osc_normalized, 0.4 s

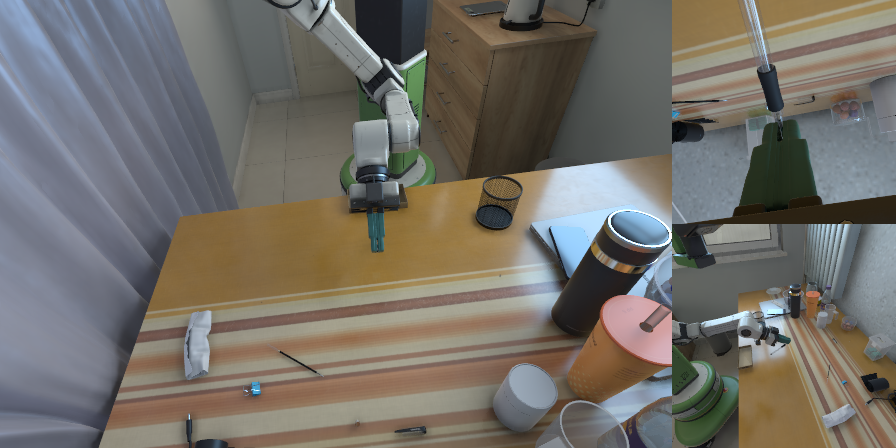R 553 410 101, 65 53 -55, -64 77 0, 2. Camera 917 686 620, -49 -52 -70, -65 75 -10

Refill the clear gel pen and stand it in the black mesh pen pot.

[0.150, 0.128, 0.257, 0.067, -0.089, 0.008, 0.99]
